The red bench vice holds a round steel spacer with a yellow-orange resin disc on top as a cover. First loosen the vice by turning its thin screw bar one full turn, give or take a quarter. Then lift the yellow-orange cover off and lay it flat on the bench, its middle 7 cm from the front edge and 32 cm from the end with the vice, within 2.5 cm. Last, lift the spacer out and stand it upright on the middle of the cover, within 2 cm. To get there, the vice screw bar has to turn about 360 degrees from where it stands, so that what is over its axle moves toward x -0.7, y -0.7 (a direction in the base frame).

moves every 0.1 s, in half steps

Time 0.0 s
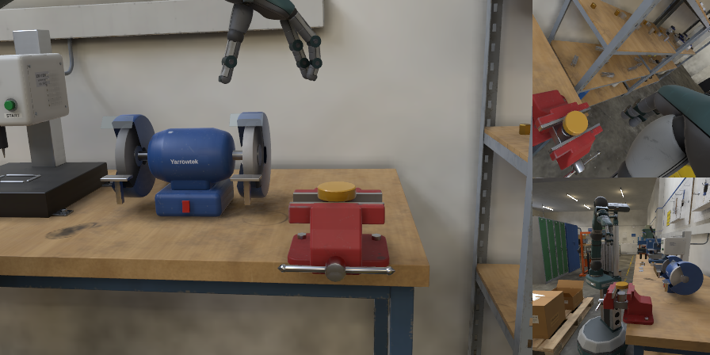C514 R500511440500600499596500526096t515488623i521606624m504606625e396498408

hold
Rt507504501i500503499m500501500
Rt537527501i501509496m500509499
Rt558557487i503525486m500522495
Rt550582466i505530479m500539482
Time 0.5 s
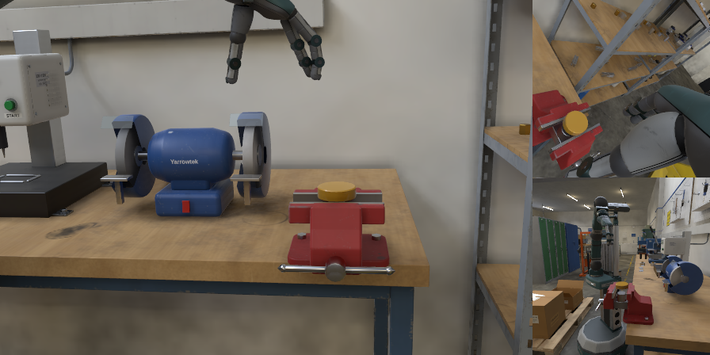C514 R500511440500600499596500526089t552512624i522615620m504617624e396498408

Rt510587453i504527478m500535479
Rt485562464i503516485
Ri501506494
Rt489509495i499500500m501500500
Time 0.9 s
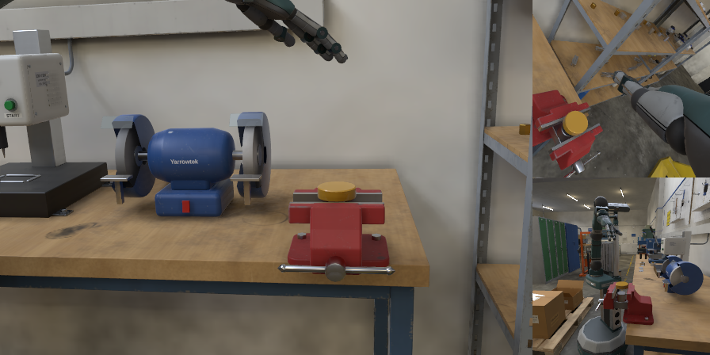C514 R500511440500600499596500526032t564599577i526640601m504651604e396498408

Rt495494506i493475519m500478515
Rt492479512i491442527m500425517
Rt483466511i493421519m501400482
Rt471457500i497438506m502422455
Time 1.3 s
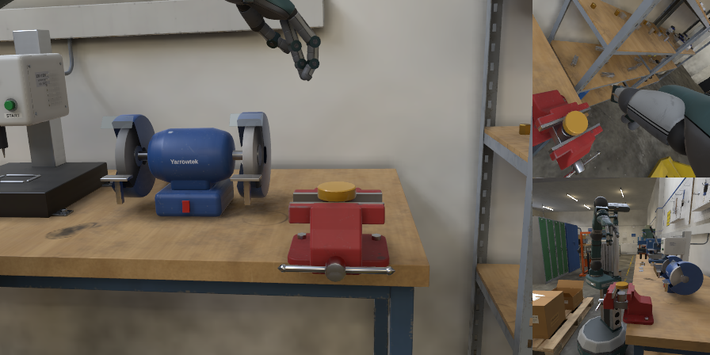C514 R500511440500600499596500526000t551582588i517586629m504576619e396498408

Rt473464494m502467456
Ri500490498
Ri500497499m500499494
Rt497498497i501493498m500500498
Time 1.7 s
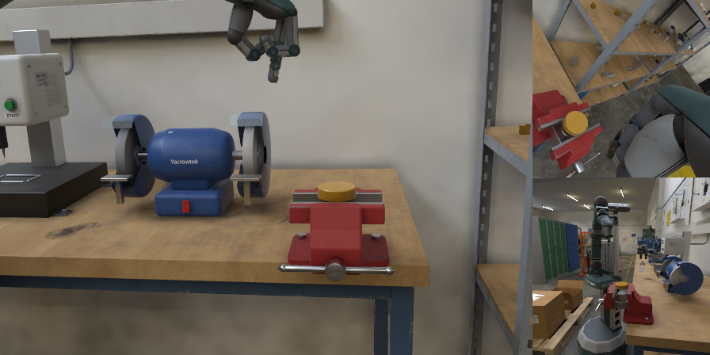C514 R500511440500600499596500526000t525547583i516554626m506544576e396498408

Rt505499497
hold
Rt505499499
Rt505500499
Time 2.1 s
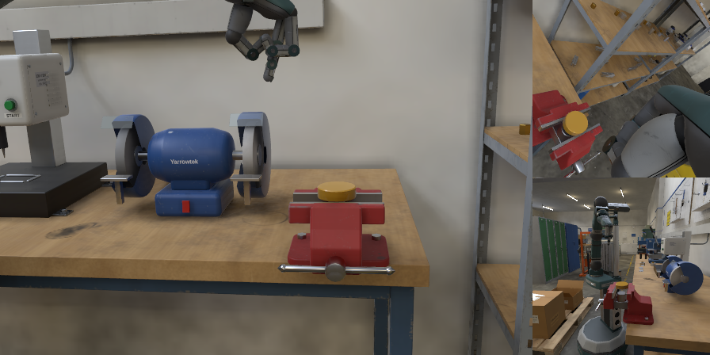C514 R500511440500600499596500526000t529546580i517548625m506544575e396498408

Rt505500499
Rt505500499
Rt505500499
Rt505500499
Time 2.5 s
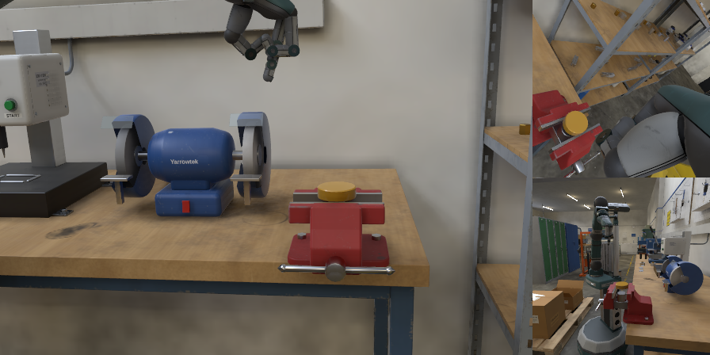C514 R500511440500600499596500526000t535546579i517548624m506544575e396498408

Rt505500498
Rt505500498
Rt505501498
Rt505501498
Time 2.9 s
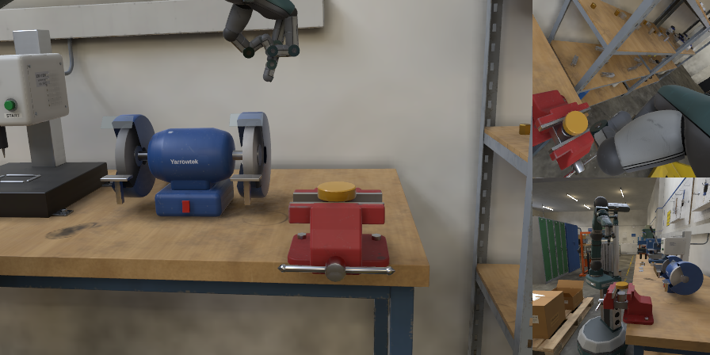C514 R500511440500600499596500526000t542546576i517548624m506544575e396498408

Rt505501498
R502508498504506500500t505501497
R502524494512518499500t504501497
R501536488520526499500t504501497
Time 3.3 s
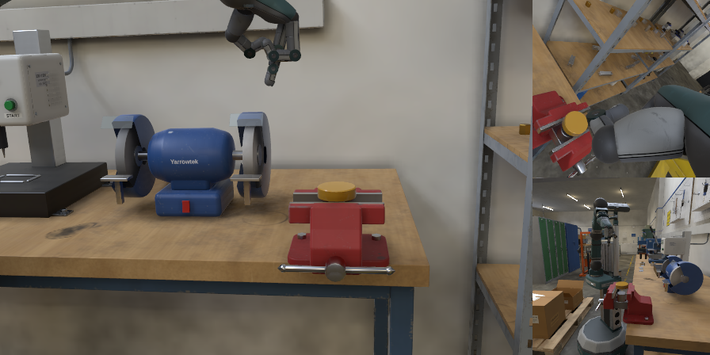C514 R500513439500600504598499520000t548547573i517548624m506544575e393496407

R503540486522530497500t504501497
R505542486522530497500t504501496
R503542488524530499500t504501496
R503542488524530499500t503502496
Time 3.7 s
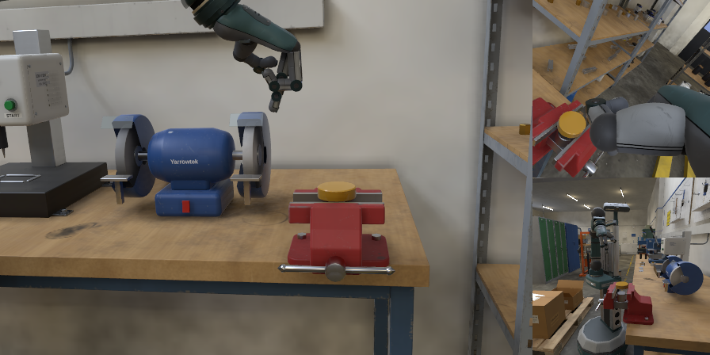C514 R501522437504598520600496497000t553549569i517548624m506544575e385492404

R503542486524530497500t503502496
R503542486524528497500t503502496
R503542486524528499500t503502496
R503544486526528499500t503502496
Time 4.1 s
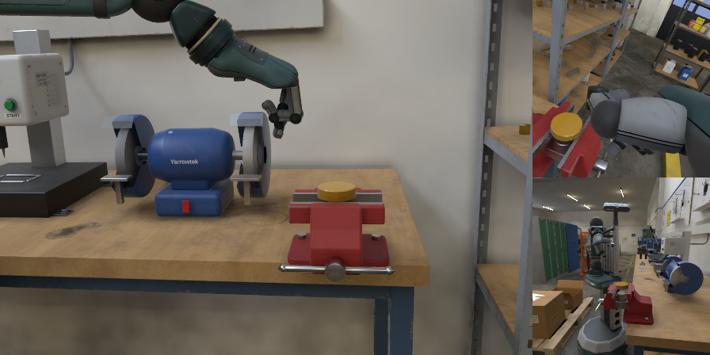C514 R502531435512592536597498475000t557551564i517548624m506544575e380489402

R503546486526528497500t503502496
R503544488526528497500t502502496
R503544488526526499500t502502495
R503546486526526499500
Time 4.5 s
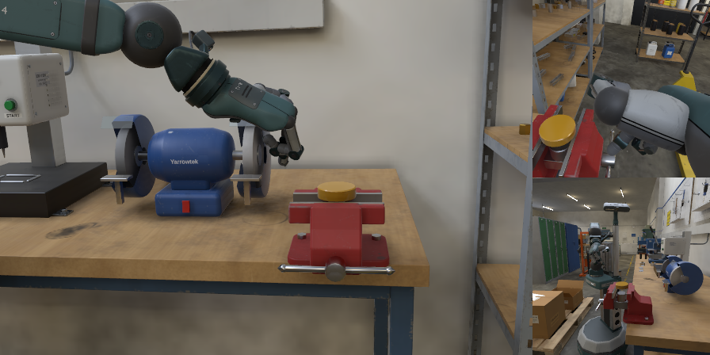C514 R503541434522583551589503455000t560554558i517548624m506544575e378488401

R503544486528526497500
R503544486528526497500
R501546488528526497500
R501548488528524497500
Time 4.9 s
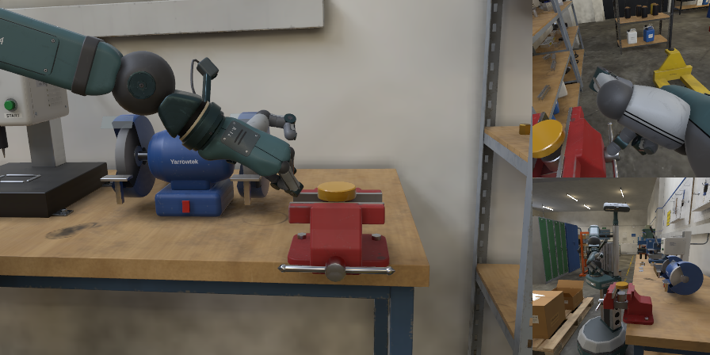C514 R505551432535571561579513440000t561555556i517548624m506544575e377488401

R503546488528524499500
R503546488530524499500
R503548488530524497500
R504552494528520497500
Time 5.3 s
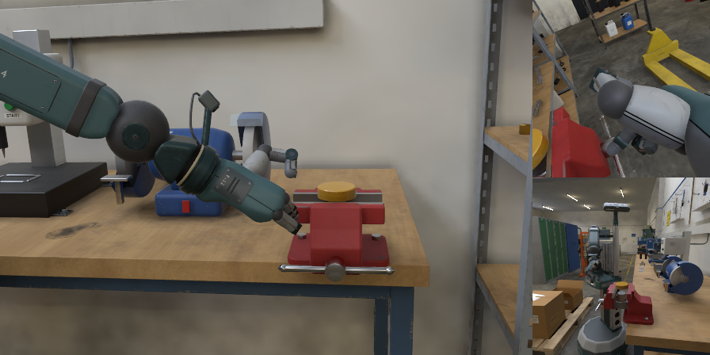C514 R506560430549555568567526431000t561555556i517548624m506544575e380489401

R506556504524516499500
R509556518516508499500
R511548527508500500500
R509534524
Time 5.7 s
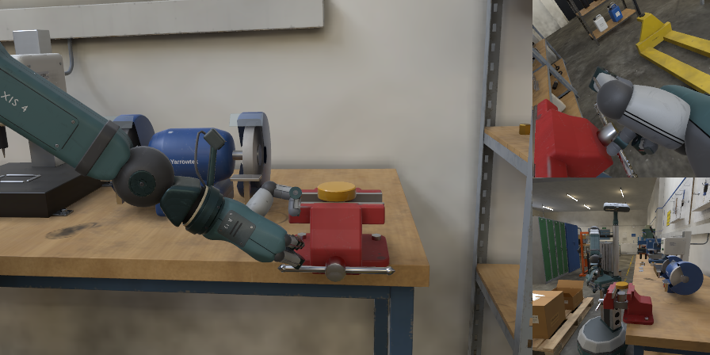C514 R508572433554546571563535430000t561555556i517548624m506544575e387492403

R503514512500498500500
hold
hold
R500502500
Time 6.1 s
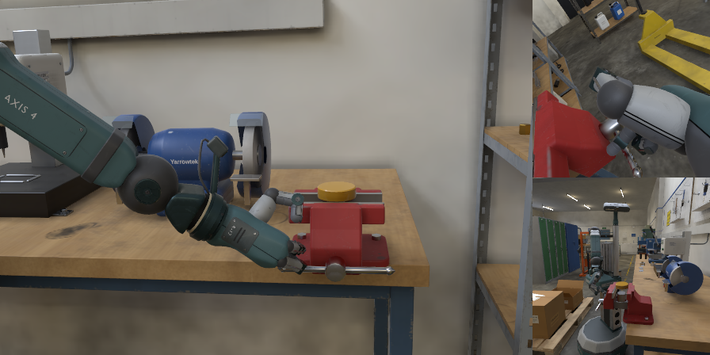C514 R508573435553546571563535431000t561555556i517548624m506544575e388493403

R498510500
R494520500
R492530500
R494536500
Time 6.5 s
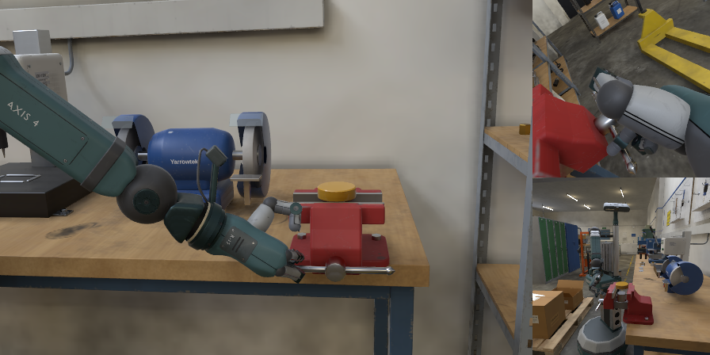C514 R507578435553546571563535431000t561555556i517548624m506544575e390494404

R502542498
R510550496
R522554495
R532550493500502500500i499505502
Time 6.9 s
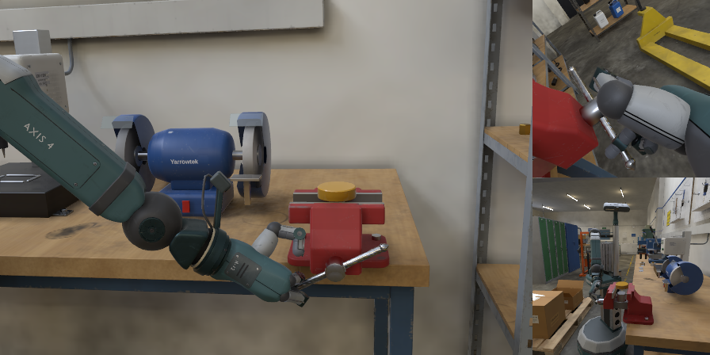C514 R509587434553546571563534431000t561555556i518542622m506544575e396497405

R542540492
R548530492500504500500
R554518489
R558506489500504500500
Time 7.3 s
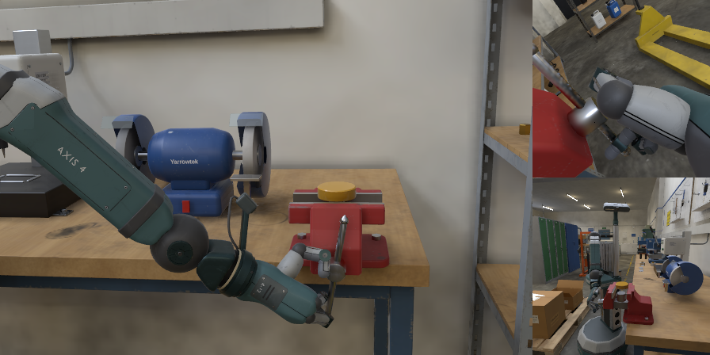C514 R518593433554546570562534429000t561555556i518541622m506544575e405504405

R560492489
R556480489500504500500
R550466490
R544454492
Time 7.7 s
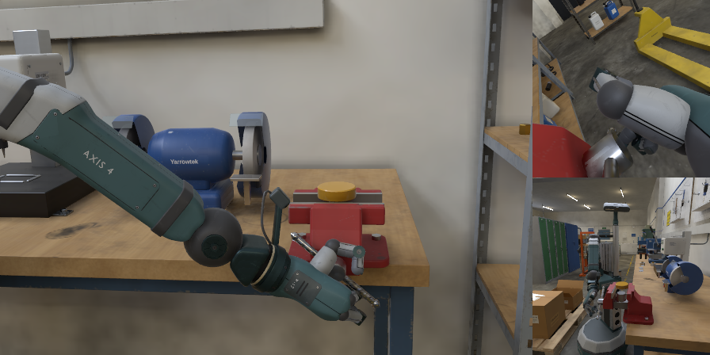C514 R528591431556546569560535428000t561555556i518545624m506544575e409508405

R532446494
R522442497
R508438498
R496436500
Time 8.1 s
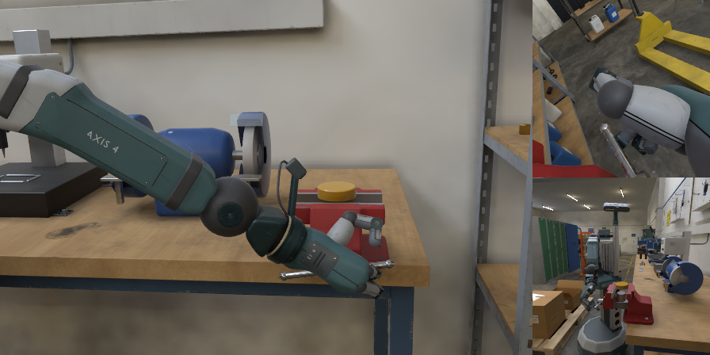C514 R534580430556546569560535428000t561555556i517551625m506544575e408507404

R482440503
R472444503
R462454506
R452464508500498500500
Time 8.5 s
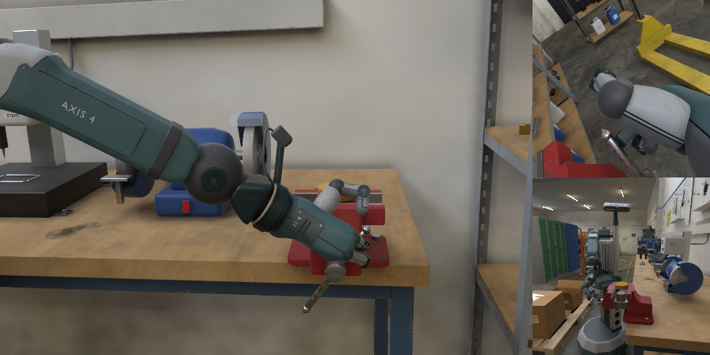C514 R529569430556546569560535428000t561555556i516553626m506544575e400500403

R446476509
R442486507500498500500
R442502507500496500500
R444514509
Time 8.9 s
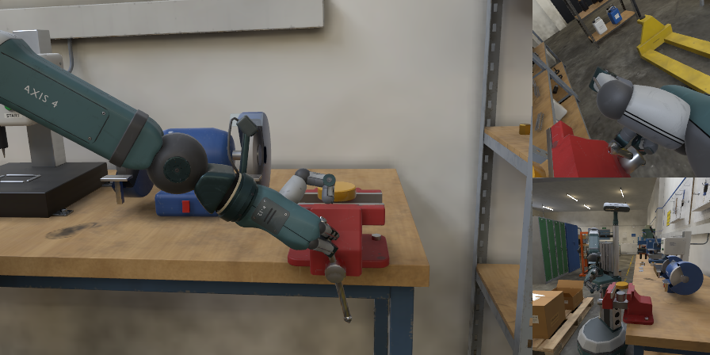C514 R519566432555545570561535429000t561555556i516553626m506544575e391494403

R450528508
R456538506500498500500
R466540506
R478534503498498502500
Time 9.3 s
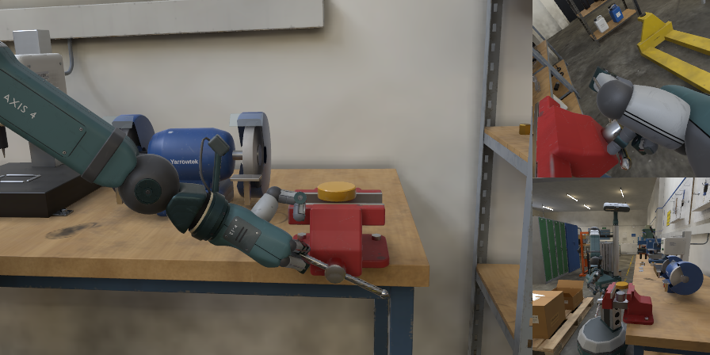C514 R508573433554545571563534430000t561555556i517549625m506544575e388493403

R494502494498500502500
R505468488
R509442488492498500500
R510434492484492503500
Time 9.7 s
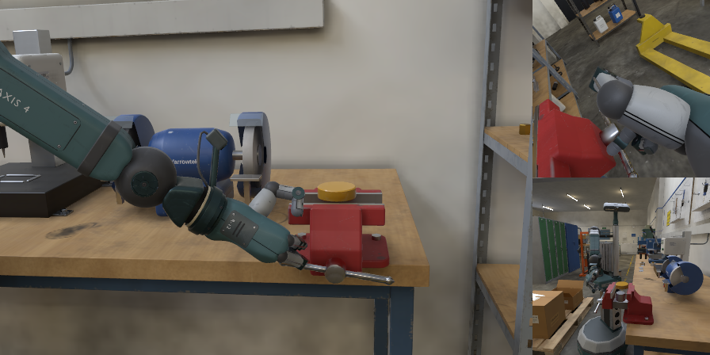C514 R509569431553548570563533430000t561555556i517548625m506544575e386492402

R508436496478486503500
R504442498474482503500
R502444502472480503500
R504448504474480501500
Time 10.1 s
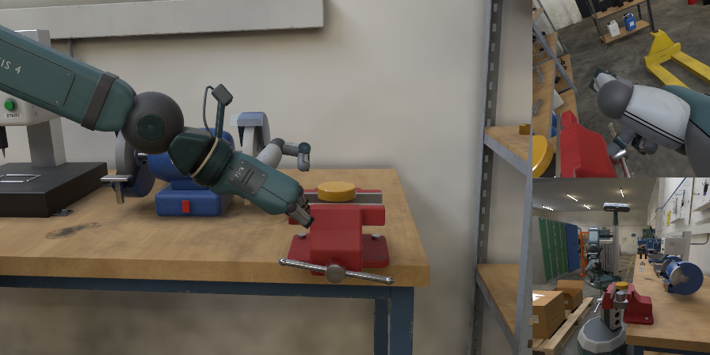C514 R509556430543561566571522433000t561555556i517548625m506544575e382490401

R511456512474478501500
R517466521474476503500
R524478533476476503500
R530486541478474503500
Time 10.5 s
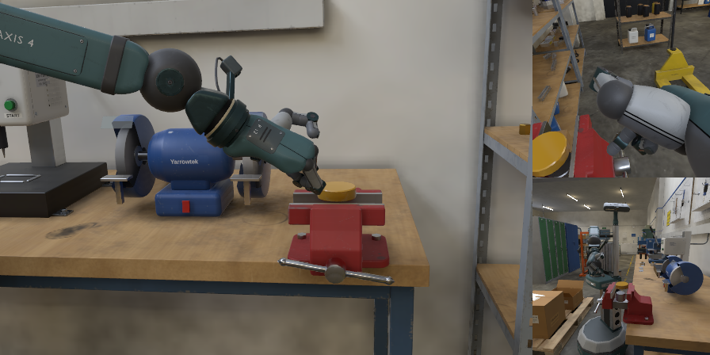C514 R513549434531574559582511443000t561555556i517548625m506544575e385491402

R532490543478474501500
R532492543478474501500
R532490545478474501500
R532492545480474501500
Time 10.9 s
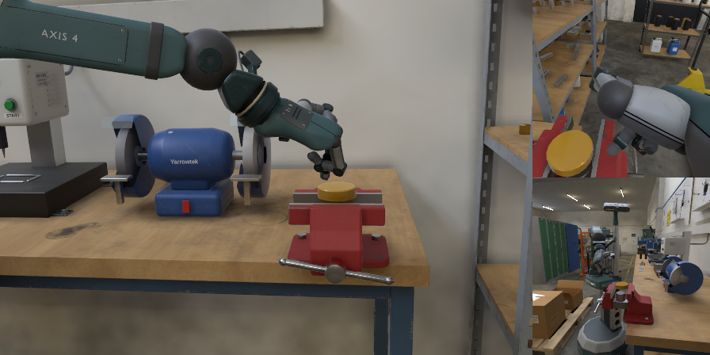C514 R519547443519584550591504459000t561555556i517548625m506544575e395497406

R530494543480476501500
R526494537484478501500
R515494521490488498500
R504498508
